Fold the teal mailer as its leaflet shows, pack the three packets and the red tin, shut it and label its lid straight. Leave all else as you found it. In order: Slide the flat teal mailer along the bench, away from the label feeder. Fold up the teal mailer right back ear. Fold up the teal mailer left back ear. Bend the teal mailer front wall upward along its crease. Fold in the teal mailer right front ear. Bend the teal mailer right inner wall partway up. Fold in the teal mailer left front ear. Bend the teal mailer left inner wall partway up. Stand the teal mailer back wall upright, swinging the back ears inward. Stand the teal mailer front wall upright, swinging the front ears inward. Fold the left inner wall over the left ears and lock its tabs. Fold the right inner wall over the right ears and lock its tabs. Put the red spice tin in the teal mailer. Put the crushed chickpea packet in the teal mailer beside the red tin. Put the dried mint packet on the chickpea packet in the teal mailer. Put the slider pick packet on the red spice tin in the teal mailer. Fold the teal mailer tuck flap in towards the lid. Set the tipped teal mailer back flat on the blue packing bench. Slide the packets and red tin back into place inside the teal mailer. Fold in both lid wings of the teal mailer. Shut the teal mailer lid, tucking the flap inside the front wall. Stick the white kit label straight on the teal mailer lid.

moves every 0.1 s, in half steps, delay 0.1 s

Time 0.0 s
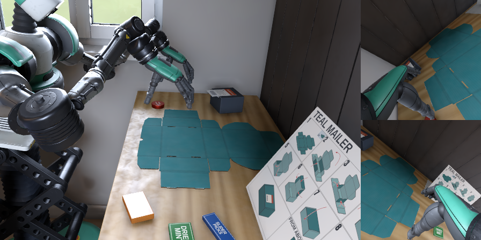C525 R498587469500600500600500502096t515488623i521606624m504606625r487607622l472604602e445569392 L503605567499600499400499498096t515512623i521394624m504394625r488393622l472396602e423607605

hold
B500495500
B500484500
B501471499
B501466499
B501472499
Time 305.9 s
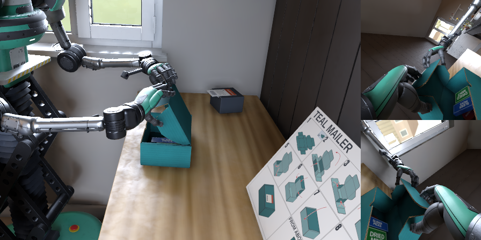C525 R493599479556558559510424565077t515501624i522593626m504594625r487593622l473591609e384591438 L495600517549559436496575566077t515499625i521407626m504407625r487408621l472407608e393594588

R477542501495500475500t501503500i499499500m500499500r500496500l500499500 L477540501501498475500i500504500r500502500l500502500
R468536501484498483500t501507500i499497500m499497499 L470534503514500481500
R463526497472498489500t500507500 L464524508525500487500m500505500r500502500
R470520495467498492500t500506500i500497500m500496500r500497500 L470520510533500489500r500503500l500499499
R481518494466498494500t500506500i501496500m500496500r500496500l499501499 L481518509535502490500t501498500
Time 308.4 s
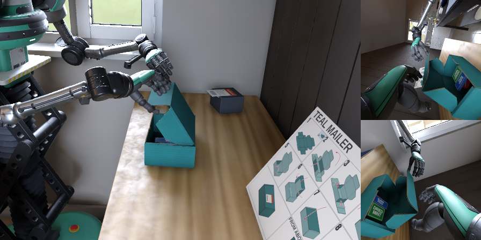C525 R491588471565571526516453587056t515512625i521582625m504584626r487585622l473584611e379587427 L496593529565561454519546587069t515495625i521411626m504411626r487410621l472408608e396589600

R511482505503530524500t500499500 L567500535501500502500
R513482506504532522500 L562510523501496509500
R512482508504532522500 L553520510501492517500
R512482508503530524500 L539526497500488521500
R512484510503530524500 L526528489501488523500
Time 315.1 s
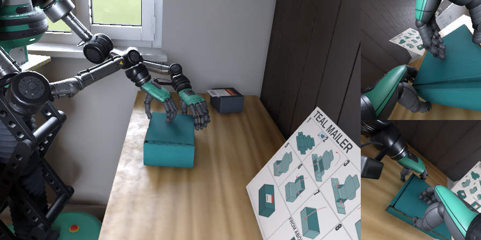C525 R490619509495600500600505495050t515518624i521583625m504584625r488580622l473582609e410578446 L519634522517594471454534582069t515495625i521411625m504411626r487410621l472408608e424580579

R498510499501500504500i500502500m500500501
R498504499499500502500
Rt500497500
hold
R501500498t500504500i500497500m500497500r500497500l500497500 L503494503
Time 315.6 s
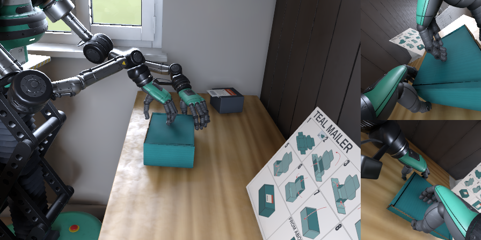C525 R489620509492600501600508495059t515510624i521584625m504585625r487585622l473587609e411578447 L519634522517594471454534582069t515495625i521411625m504411626r487410621l472408608e424580579

R501480498t500510500i500492500m500492500r500492500l500492500 L510460516500498500500
R502458494500500500500t500513500i500488500m500488500r500488500l500488500 L518428529501492502500
R508450480501496496500t500511500i500488500m500488500r500488500l500489500 L510424535503482505500
R514460462502490494500t500502500i500499500m501500500r500495500l500496500 L498444533502470507500
R518476449500488494500t500506499i500497499m500499499r500496500l500497500 L487462529502464507500
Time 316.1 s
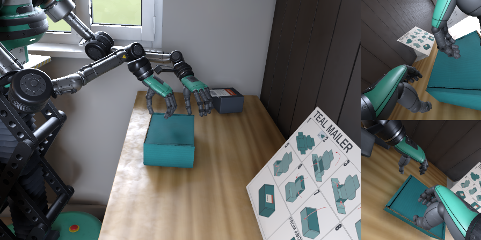C525 R491613507493600501600507497034t515522624i521572625m504572625r487572622l472574609e412576445 L522621528517595473446532578069t515495625i521411625m504411626r487410621l472408608e424579584

R520484441500488492500t500501500i500498500m500497500 L486470525504464507500
R518490441502486492500t500500501i500498500m500498500 L485476523504464507500
R520490441502486492500t500503500i500497500m500497500 L485480523504462507500
R520492441500486492500t500499500i500501500m501500500 L485480523502462507500
R520490441500488492500t500504499i500498500m500498500 L484478524502462507500
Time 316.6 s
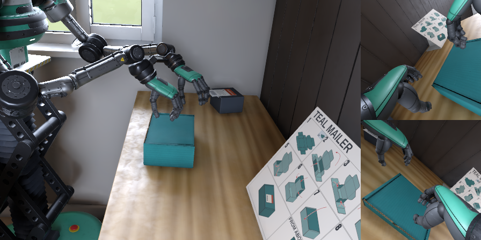C525 R496609492499600501600500509030t515525624i521570625m504571625r488569622l472572609e409574433 L518614534519597482422525557069t515495625i521411625m504411626r487410621l472408608e416583591

R518490441502488492500t500499500i500499500 L484478524504464507500
R518490441502486492500t500503500i500499500m499500500 L485480523503464509500
R518492441500486492500t500507499i500497500m500499500 L487478523503464509500
R520492441500486492500t500499500i500500501e486480462 L487478523504462507500
R520490441502488492500i500501500e488480463 L487478523504462507500
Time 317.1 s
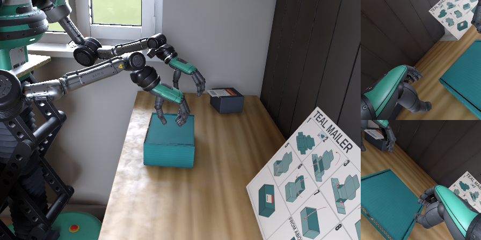C525 R501607477507600503597493521024t515529624i521568625m504570625r488569622l472572609e404571423 L514609541516598491406518529069t515495625i521411625m504411626r487410621l472408608e411587590

R520490441502488492500t500495501 L484480524504464507500
R519490443503486490500 L484480524504464507500
R520490441501486490500 L487478523504464507500
R520490441500486492500 L487478523504464507500
R519492445502488492500 L487480521504466507500
